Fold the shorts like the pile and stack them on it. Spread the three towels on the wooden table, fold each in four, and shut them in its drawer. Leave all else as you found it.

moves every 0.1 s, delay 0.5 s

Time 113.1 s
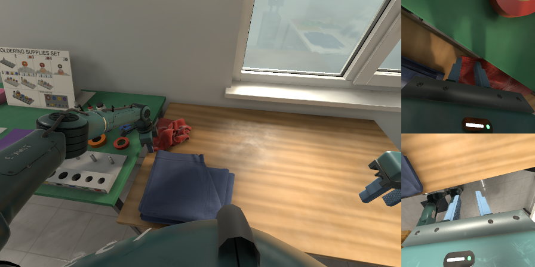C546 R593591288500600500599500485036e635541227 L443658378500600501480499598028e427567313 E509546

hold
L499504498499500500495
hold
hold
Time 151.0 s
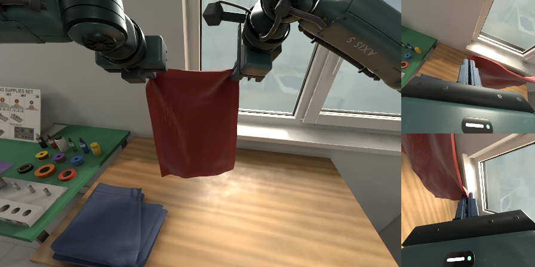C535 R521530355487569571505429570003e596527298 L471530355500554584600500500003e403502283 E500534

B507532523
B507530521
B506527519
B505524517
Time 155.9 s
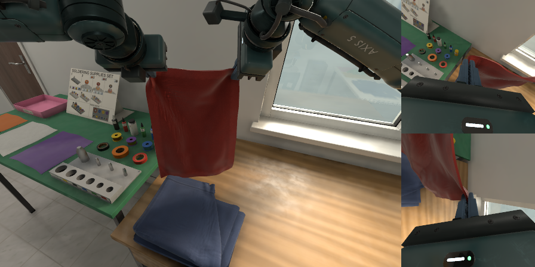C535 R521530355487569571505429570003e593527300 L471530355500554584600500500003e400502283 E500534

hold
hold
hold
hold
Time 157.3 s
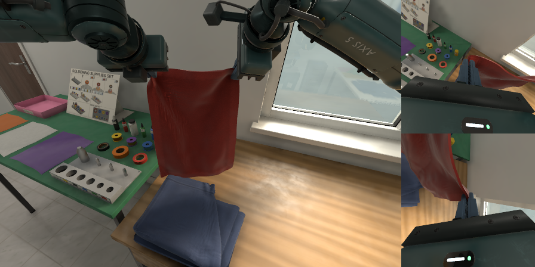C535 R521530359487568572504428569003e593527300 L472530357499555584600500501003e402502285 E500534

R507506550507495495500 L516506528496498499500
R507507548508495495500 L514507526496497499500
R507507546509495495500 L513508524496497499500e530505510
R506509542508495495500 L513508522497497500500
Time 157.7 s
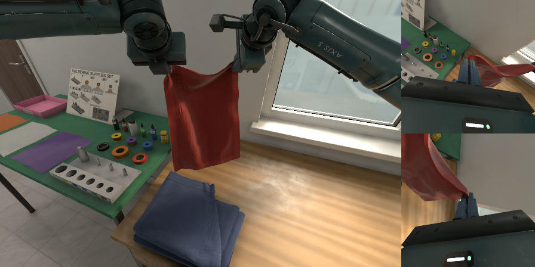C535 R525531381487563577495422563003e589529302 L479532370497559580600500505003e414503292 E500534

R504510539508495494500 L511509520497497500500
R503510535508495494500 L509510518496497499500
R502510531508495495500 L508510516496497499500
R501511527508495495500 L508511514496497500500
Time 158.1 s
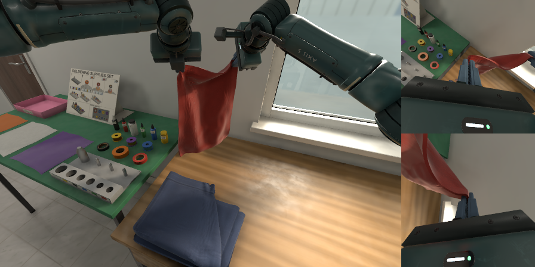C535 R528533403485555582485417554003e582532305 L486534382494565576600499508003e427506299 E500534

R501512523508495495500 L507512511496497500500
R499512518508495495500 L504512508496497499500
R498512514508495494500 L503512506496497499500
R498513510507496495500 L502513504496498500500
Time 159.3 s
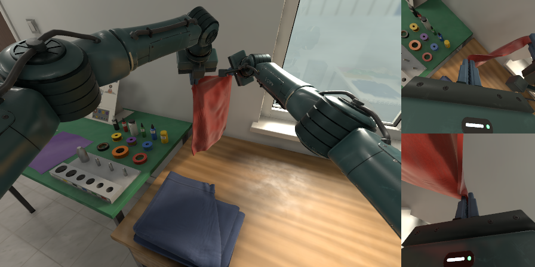C535 R530550434477532592460411521003e554540310 L494550398487576563598500520003e454519306 E500534

R522528478495498499500 L521526479498506500500
R521528479495498499500 L520527480498506500500
R521528479495499499500 L521527479498506500500
R522527479495499499500 L522526479499506500500
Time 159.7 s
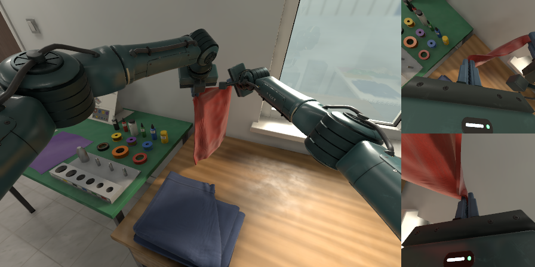C535 R532560432477534591459412522003e564547309 L496560395489577563599500517003e450521307 E500534

R522527479495498498500 L522526479499507500500
R521527479495498498500 L521526479498507500500e505506501
R521527479494499498500 L521527479498506500500
R521527479494499498500 L521526479499506500500
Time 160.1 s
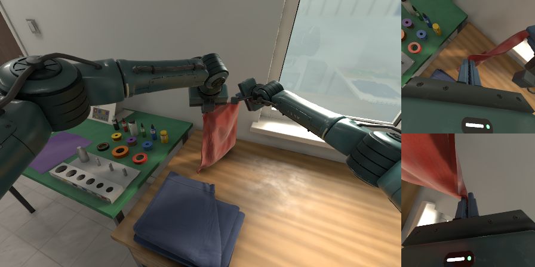C535 R541572423475540588457414527003e583554305 L505572386495578562600500508003e448524308 E500534

R521527479495498499500 L521526480499507500500
R521527479495498499500 L521527480498507500500
R521526480495499498500 L521527479498506500500
R521527479495499498500 L522527479499506500500
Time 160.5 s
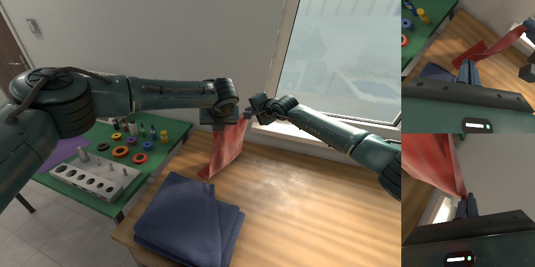C535 R550584414474547585454417532003e595558298 L515584377501580561600500498003e449528308 E500534

R521527479495499499500 L521526479499507500500
R521527479495499498500 L521526479499507500500
R521527480495498498500 L521526480499506500500
R521527480495498499500 L521526480499506500500e518512497
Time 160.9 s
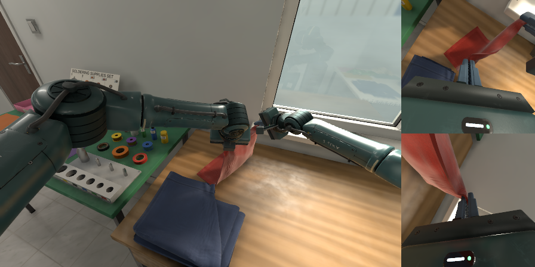C535 R560596404474554580452421537003e605561291 L524596368507581559599500488003e453533309 E500534

R521527479495499499500 L521527479498506500500
R521526479496499498500 L521527479498507501500
R521527479495499498500 L521526479499507501500
R521527479495499498500 L521526479499506500500
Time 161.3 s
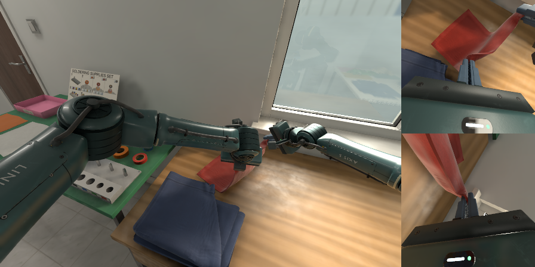C535 R570610394474561575449426543003e613564283 L535610357513582556597500478003e460541308 E500534

R522527479495498498500 L521527480499506500500e513528492
R521526480495498498500 L520527480499506500500e510536491
R520525480495499498500 L519526480499506500500e511531490
R518523482496499498500 L518523482499506500500e512526489
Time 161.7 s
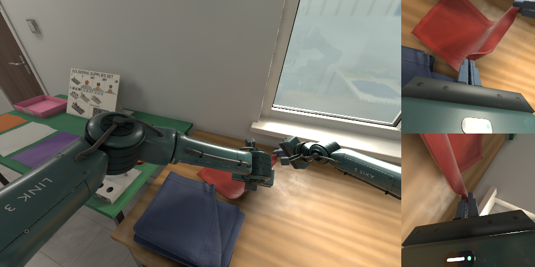C535 R579620386474565571447429546003e616565278 L543620350517583553595500470003e466546307 E500534

R516519485496499498500 L516519485499505501500e510523488
R513516488 L512516487499504501500e509519489
R511513490498500499500 L509513490500503500500e506513492
R508510492498500499500 L508510492500503500500e505512493
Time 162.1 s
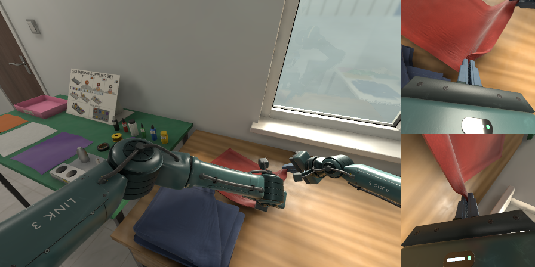C535 R588632377474571565443434549003e620566273 L552632340521584550592500461003e472558303 E500534

R506508494 L506507494e503512493
R503505497499500500500 L503504497e502506496
R501501499 L501501499
hold
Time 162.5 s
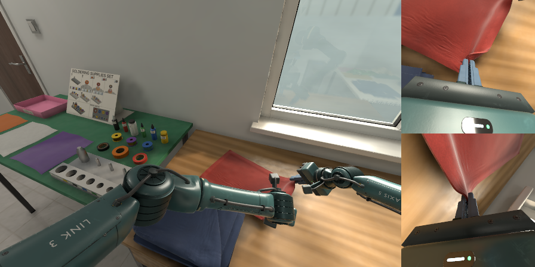C535 R595641370475575561441438552003e621568269 L559641333524585547589500454003e477568298 E500534

hold
hold
R498500502500500500514 L500501500500500500515
R497500504500500500517 L500501500500500500521
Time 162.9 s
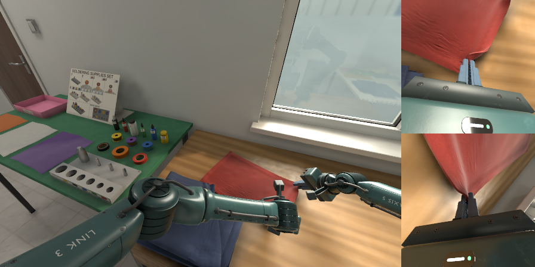C535 R598644367475576560441439553003e622569268 L562644331525585546588500452003e478572295 E500534

R497499503
R498499502500500500514 L500501500500500500522
R498499501
R500499500500500500503 L500501500500500500516
R503499497
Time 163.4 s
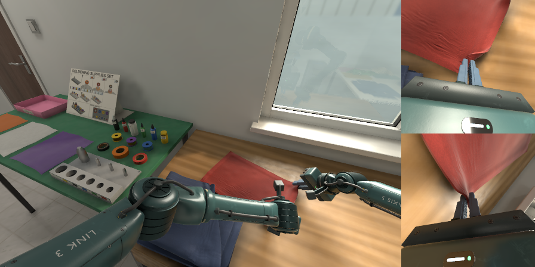C535 R597644368475576560441439553012e622569268 L562644331525585546588500452010e478572295 E500534

R506498494 L500500500500500500515
R509497491 L500500500
R512497489500500500503 L500501500
R513496488
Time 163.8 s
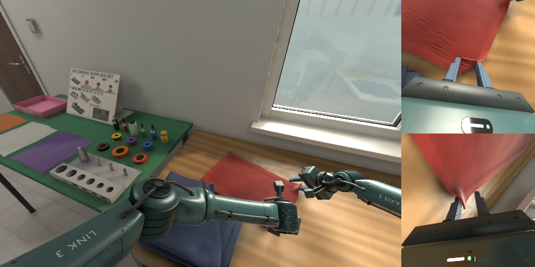C535 R596644369475576560441439553032e621569269 L562645331525585546588500452040e479572295 E500534

R512495488
R510492489
R509489491500500500504
R508484492
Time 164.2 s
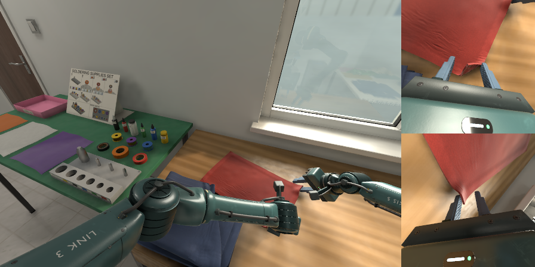C535 R600643366475576560441439553035e623568267 L562645331525585546588500452060e479572295 E500534

R508479492
R508475493
R507476494
R504485496
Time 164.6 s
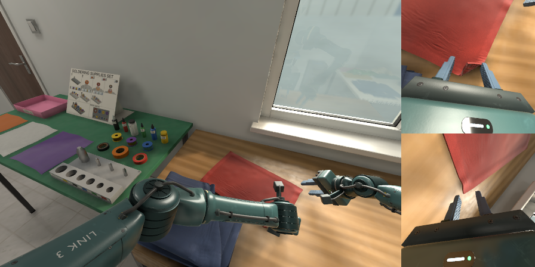C535 R605640361475576560441439553038e626565262 L562645331525585546588500452060e479572295 E500534

R501495499500500500504
hold
hold
R500500500500500500497
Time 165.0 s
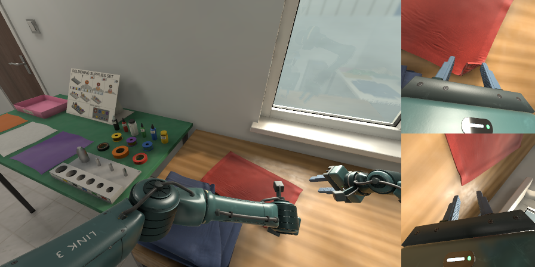C535 R608630357476576560441439553039e630560256 L562645331525585546588500452060e479572295 E500534

hold
hold
L500501501501507498500
L501502501503514497500
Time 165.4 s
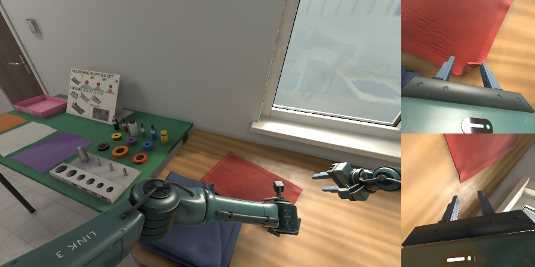C535 R609628357476576560441440553043e631558254 L562645331525585546588500452060e479572295 E500534

L501502501505515496500
L502501500505515496500
L502501500504516496500
L502501499504515496500
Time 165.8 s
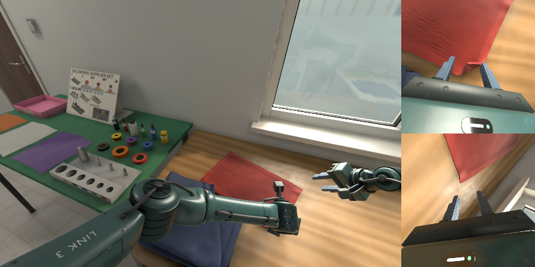C535 R609628357476576560441440553040e631558254 L562645331526585546587500451060e479572295 E500534

L503502496503511498500
L503502492501508499500
L505501487500507500500
L505501484500506500500
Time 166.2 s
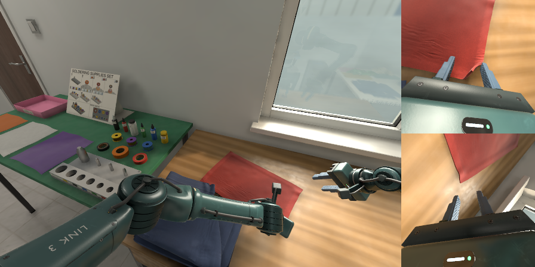C535 R609628357476576560441440553040e631558254 L563646331541580543573499432060e472573298 E500534

L506500481500506500500
L506501481500506500500
L506501483500504500500
L505500484
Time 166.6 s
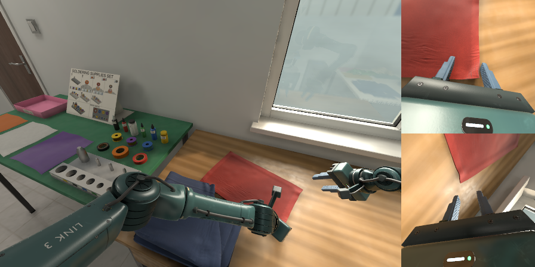C535 R609628357476576560441440553040e631558254 L564647328550578538561500421060e469573300 E500534

L505500484
L505500484
L503500487
L501499490
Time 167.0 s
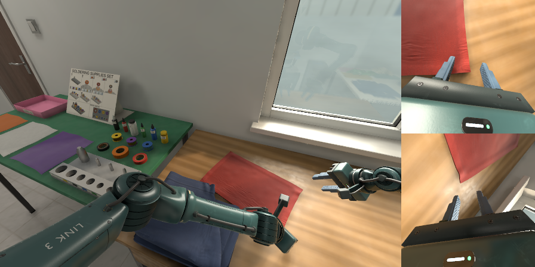C535 R609628357476576560441440553040e631558254 L566647320553578534554500416060e469573299 E500534

L499495492
L497488495
L496479497
L495471497
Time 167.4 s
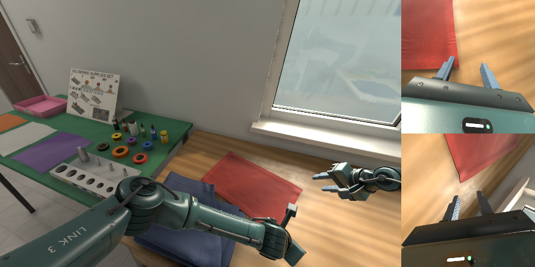C535 R609628357476576560441440553040e631558254 L568647313553578534554500416060e470574298 E500534

L494463498
L493463500
L496476501
hold
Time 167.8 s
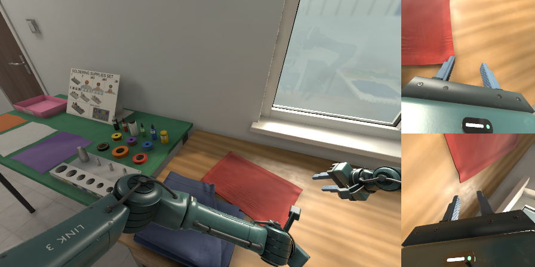C535 R609628357476576560441440553040e631558254 L568643310553578534554500416060e469573299 E500534

hold
hold
R499496498 L489496501499499500500
R498492497 L477492504499497501500
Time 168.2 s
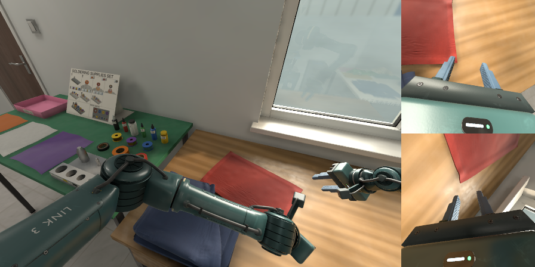C535 R609628357476576560441440553040e631558254 L565628310553578534554500416060e465565304 E500534

R497487496 L466488506499494501500
R496485496501501501500 L460486506498493502500
R496484496 L458486506498493502500
R496484495 L457486506498493502500
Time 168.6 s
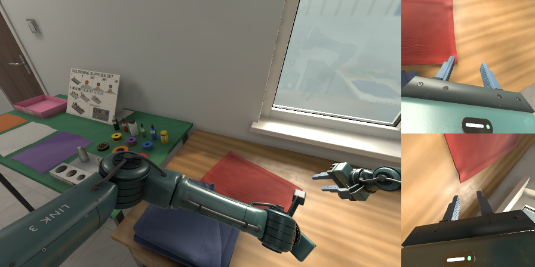C535 R609628356476576560441440553040e631558254 L564628310553578533554500416060e465563304 E500534

R496484495501501500500 L456486505498493502500
R496485495 L456487504498493502500
R496485495501501501500 L457487504498493502500
R496484496 L457487504498493502500
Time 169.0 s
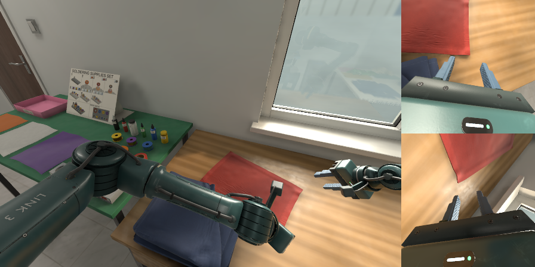C535 R607622355476576561441439553040e632555252 L549622312548580536561499421060e453559308 E500534

R496484496 L456487503498493502500
R496484495501501500500 L456487503498493502500
R496485495 L456488502498493503500
R496485495 L456488501498493503500
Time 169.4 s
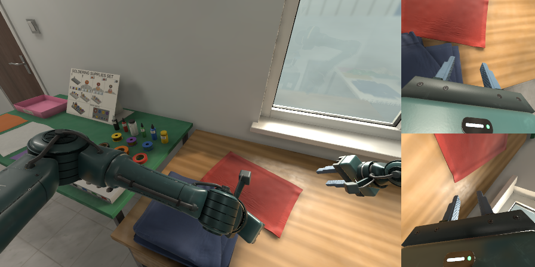C535 R606615352476575562442438553040e633552248 L529616314542582539569498428060e437554309 E500534

R496484495501501501500 L456488501498493502500
R496484495 L456488501498493502500
R496485495501501500500 L456489500498493502500
R496485496 L456489500498493502500
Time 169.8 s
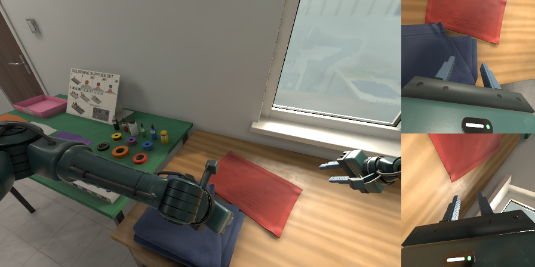C535 R604608350477574563443437553040e634549245 L510610315536584540577498436060e420548306 E500534

R496484496501501501500 L456489499497492503500
R496484495 L456489498496491503500
R496485495 L456490497494491503500
R496484496501501500500 L456490496492490503500
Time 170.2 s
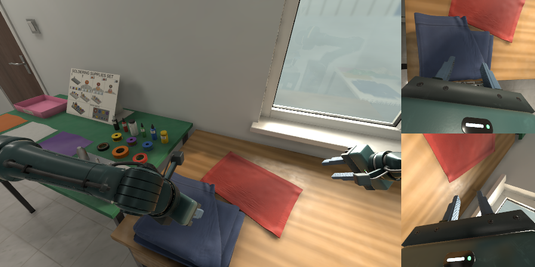C535 R602601348477573564444436553040e635547242 L490604315529586541583499444060e403542299 E500534

R496484495 L456490495491489503500
R496485495 L455490494491489502500
R496485496501501501500 L455491494491489502500e479496463
R496484496 L455491493491489503500
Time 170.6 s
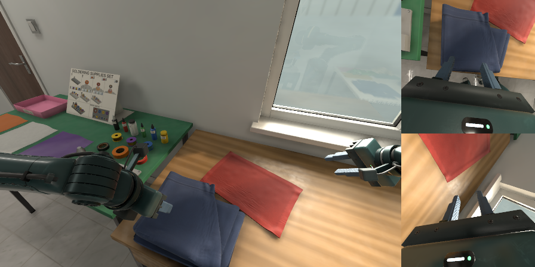C535 R600594346477572565445435553040e635545239 L471599315521589540590499455060e387538286 E500534

R496485495 L455491492491489503500
R496485495501501500500 L455491491491489503500
R496484495 L455491491491489503500
R497485495 L457492490491489503500
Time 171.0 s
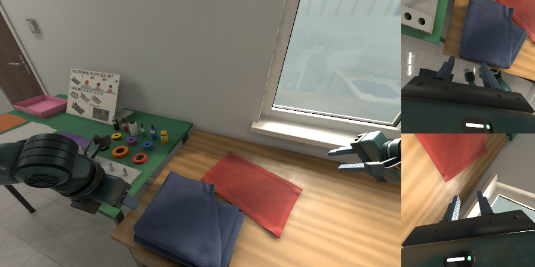C535 R599587344478572566446434553040e635543236 L451595312513594531596497471060e376537270 E500534

R497488497501500501500 L466493492493491502500
R498492498 L477495495495494502500
R499496499 L489498498
hold
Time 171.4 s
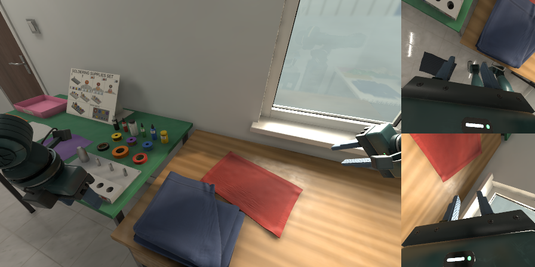C535 R597580341479570568447433553040e635541234 L431591308505598519599497488060e369537255 E500534

L499500500
hold
hold
hold
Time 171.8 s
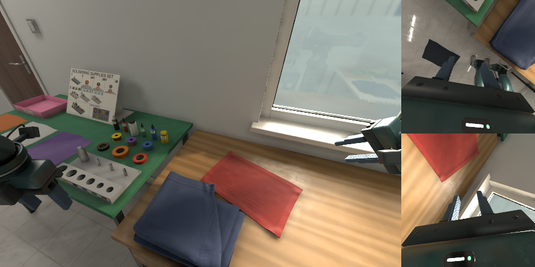C535 R596575340478570568448432552040e635540232 L418588305501600510600499499060e367540246 E500534

hold
R497499501500500502500
R493497501500500504500
R489494501501500507500
R484492502502500511500
R479489503502500514500
R476486503502500517500
R474481503503501520500
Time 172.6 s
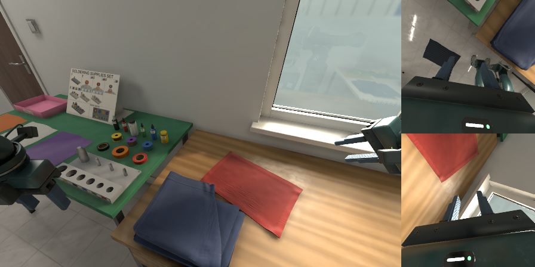C535 R595575340477569568449432552040e635541233 L418588305500600510600500499060e367540245 E500534

R472477503502501523500
R472473504502502526500
R474469505502503529500
R477465505501504532500
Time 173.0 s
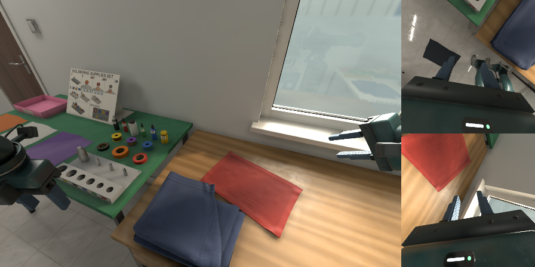C535 R588572341467564570460424551040e635541233 L418588305500600510600500499060e367540245 E500534

R480461505500505534500
R485459506499505535500
R492459508498507537500
R499460510496509539500
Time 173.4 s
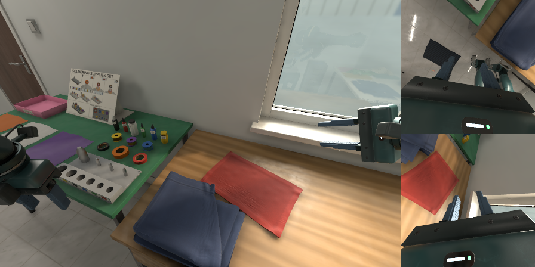C535 R576561342449546572490413549040e635541234 L418588305500600510600500499060e367540245 E500534

R506463510494510540500
R514468512493511540500
R520475513491512540500
R524484514488513540500
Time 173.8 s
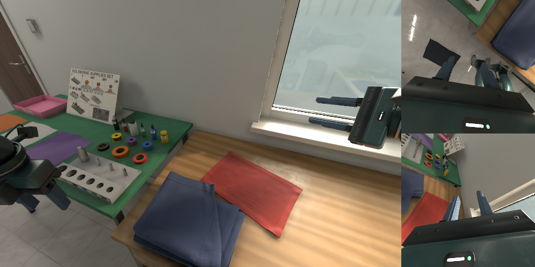C535 R568545344438517576537420548040e635542235 L418588305500600510600500499060e367540245 E500534

R528495514486514540500
R530505512484515539500
R530516510482516537500
R527526506480516535500
